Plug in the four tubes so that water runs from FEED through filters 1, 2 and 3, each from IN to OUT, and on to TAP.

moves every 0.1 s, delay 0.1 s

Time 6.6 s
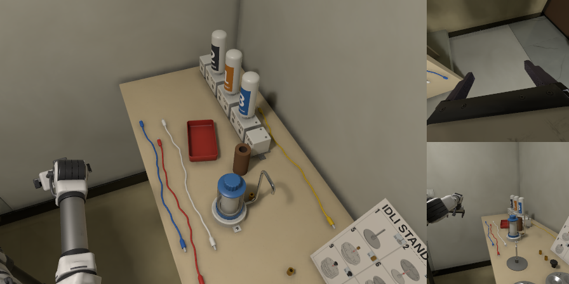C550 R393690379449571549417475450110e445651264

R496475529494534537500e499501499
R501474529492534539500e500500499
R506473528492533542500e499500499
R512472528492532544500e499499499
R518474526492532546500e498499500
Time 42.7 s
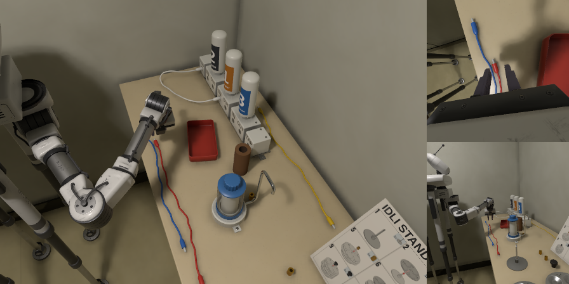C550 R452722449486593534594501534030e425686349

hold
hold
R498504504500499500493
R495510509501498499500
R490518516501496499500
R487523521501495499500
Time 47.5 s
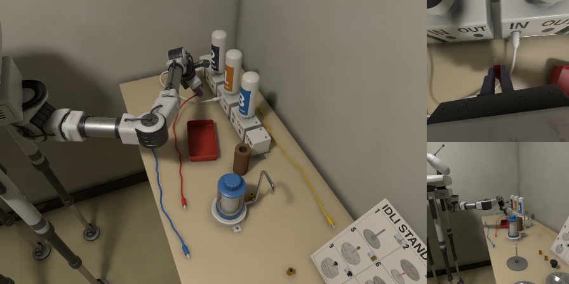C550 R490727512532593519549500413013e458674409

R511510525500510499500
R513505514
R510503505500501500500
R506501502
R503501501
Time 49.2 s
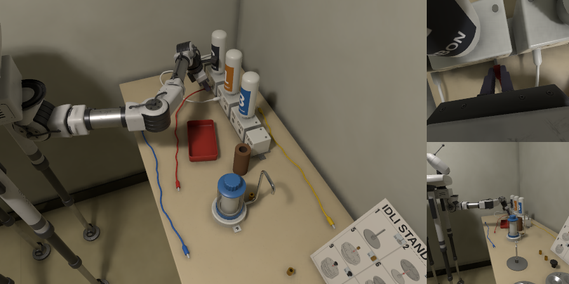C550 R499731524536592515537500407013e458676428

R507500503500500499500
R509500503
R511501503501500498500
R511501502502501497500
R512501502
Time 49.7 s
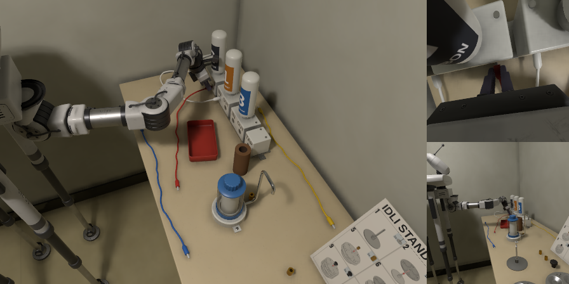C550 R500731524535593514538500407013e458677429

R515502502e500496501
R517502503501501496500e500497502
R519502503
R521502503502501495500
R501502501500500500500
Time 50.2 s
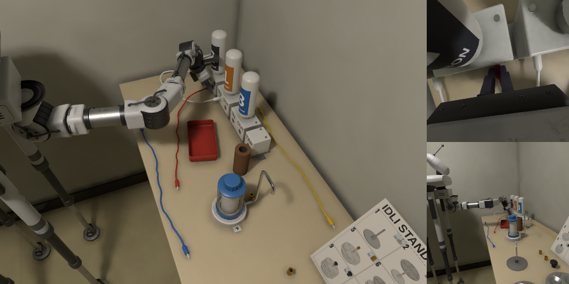C550 R501731525536592514537500407013e457676430

hold
hold
hold
R503502500
hold
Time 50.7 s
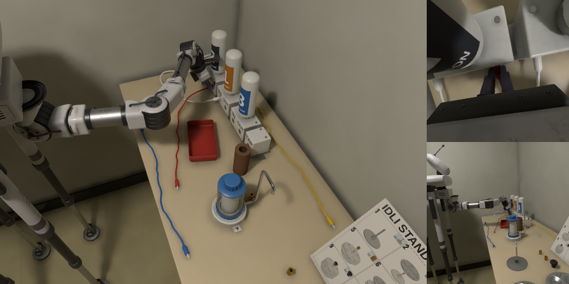C550 R501731525536592514537500407013e458676430

hold
R501502500
R499502499
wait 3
R500502499500500500517
hold
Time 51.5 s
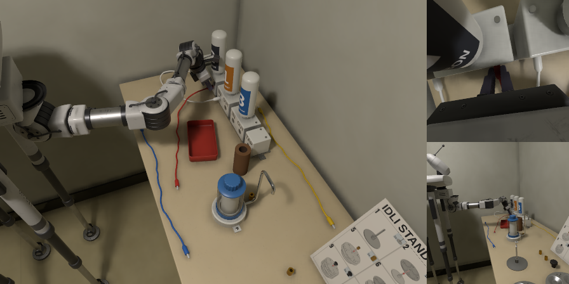C550 R501731525536592514537500407013e458676430

hold
R501501500
hold
R500500500
R497496499
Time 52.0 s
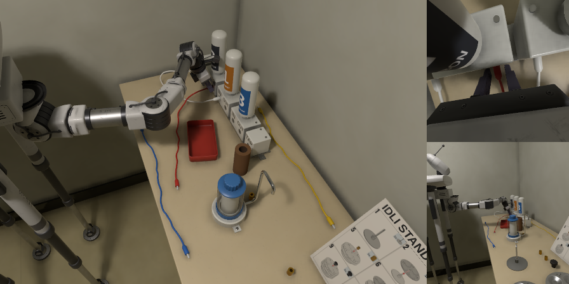C550 R502731525536592514537500407030e458676430

R495492497
R493484494500502500500
R491480489500504500500e501486492
R488479478500509500500e501485484
R487483466500514500500e500486473
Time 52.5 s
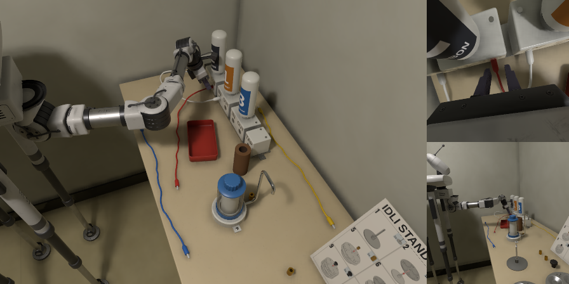C550 R498725521537592513533500406030e458673427

R487491451500521501500e500493467
R488496442499526501500e498493461
R487500436499529500500e496495458
R486503435499529500500e494498457
R486501435500530500500e493501459
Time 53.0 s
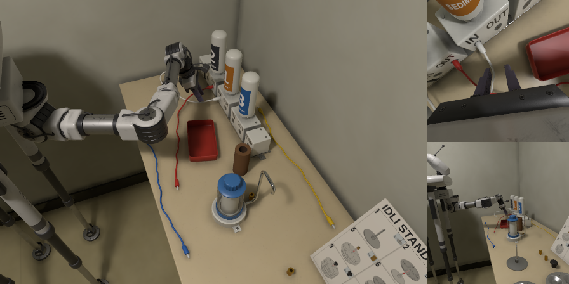C550 R492721494539592497493500400030e457669410

R487501434500530501500e491502459
R487502434500530501500e488495459
R487502434500530501500e484484459
R486501434499530500500e480475458
R486501434499530500500e477474459
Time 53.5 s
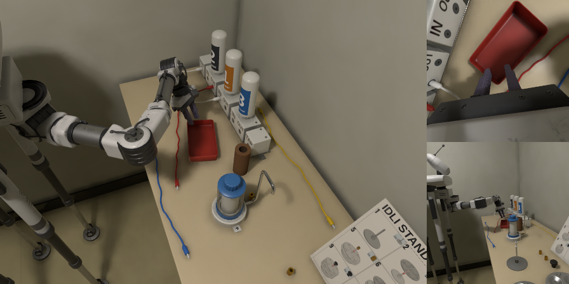C550 R485722461532593479445500417030e452666388

R486501434500530501500e475482459
R487501435500529501500e473488459
R487501435500529500500e470481464
R487501436499529500500e468482465
R486501437500529500500e467490466
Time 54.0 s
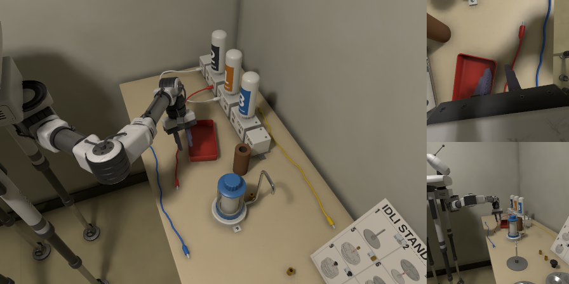C550 R479722428517593466411500455030e439656367

R487501442500526501500e469497469
R490501454500521500500
R493501467500515500500
R496500482500508500500
R499500492
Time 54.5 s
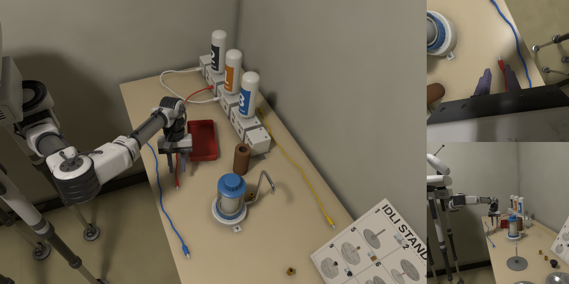C550 R474723404503593463400500491030e425654352

R500500499499501500500
hold
hold
hold
R500504500500498500500
R499509500501496500500
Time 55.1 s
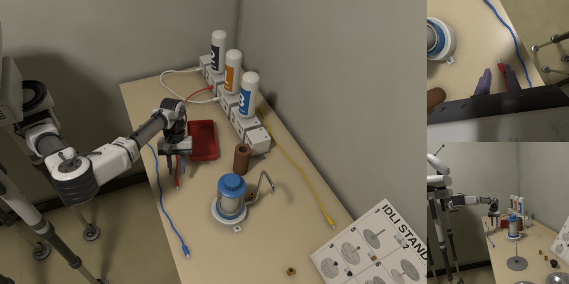C550 R474723403503592462400500493030e424654351

R498518500501495500500
R497524500500494500500
R498528500500494500500e502511499
R499528500500495500500
R499522500
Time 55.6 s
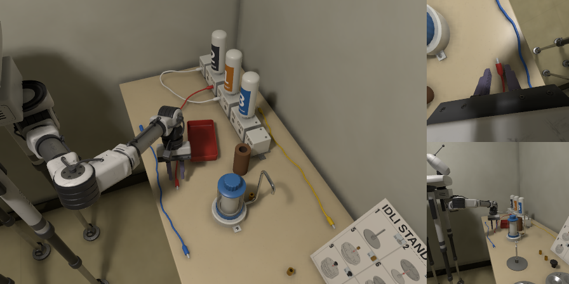C550 R473732403506593463401500484030e424659350

R499515500
R500508501
R501504500
hold
hold
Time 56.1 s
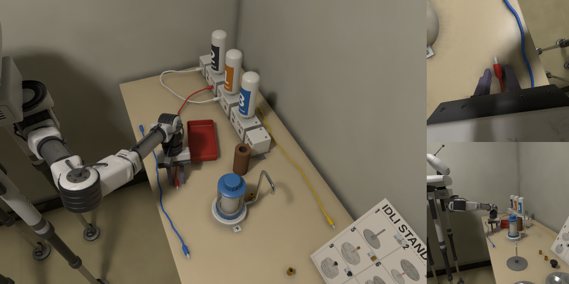C550 R472739403507593463402500482030e425662350

R501502500501500500470
hold
hold
hold
hold
hold
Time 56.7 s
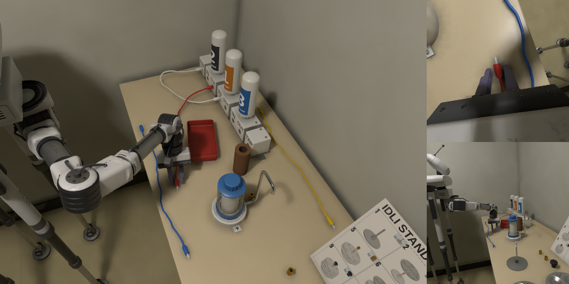C550 R473739403507593464402500482019e425662350

R500502500
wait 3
R500499500
R501494501500499501500
R504486505500496500500
R507479510500491500500
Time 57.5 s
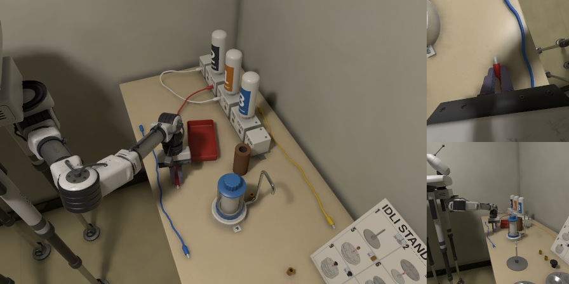C550 R473738404507593464402500481013e425662350

R512475518500484500500e506484509
R517474524500478500500e509483512
R520474530500474500500
R520474534500472500500
R518474538500471500500
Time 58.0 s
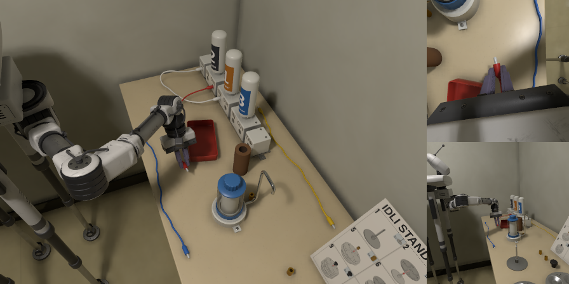C550 R480725415519593468414500449013e428655354

R516474543500471500500e514490518
R514474547500470500500e515489521
R513474550500470500500e515489522
R514478549501471500500
R516484547501471500500
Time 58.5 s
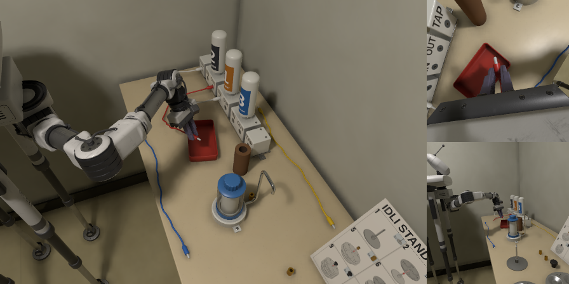C550 R488711438533593482452500412013e435650365

R522497542500471500500
R528509538500470500500e517513519
R533520534500470500500e516519516
R536526531501471500500e516525516
R536530528501472500500e515529515
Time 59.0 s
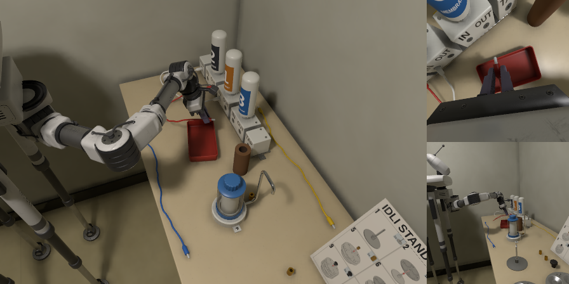C550 R501714458537593500502500400013e444655375

R534530525500474500500e514526517
R527529520500480500500e511522515
R520526514500486500500e508518512
R512521508501492499500
R507514503
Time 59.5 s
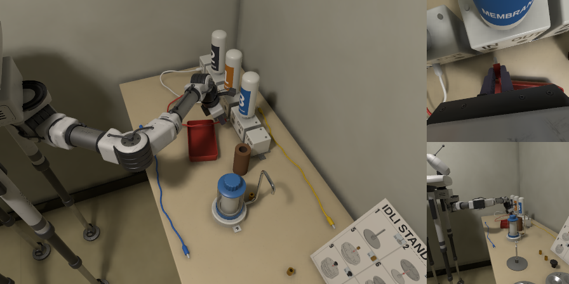C550 R515728469534593514537500407013e450667383

R502508501
hold
R500501500
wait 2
R501500500
R503500501
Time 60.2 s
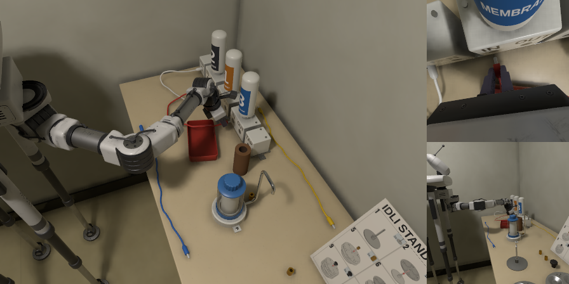C550 R516731470535593515538501408013e451670384

R505500502
R506500502
R506500502
R506500502
R506500502
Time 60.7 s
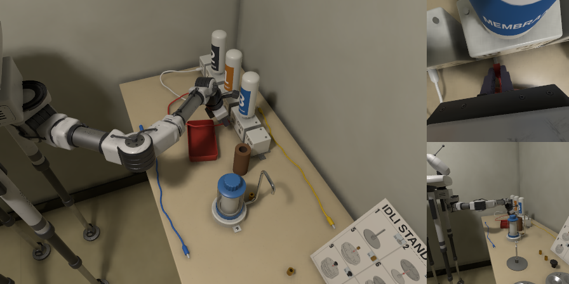C550 R518731471535593515538501408013e452670385

R506500502
R507500502
R507501503500500499500
R508501502
R509501502501501498500
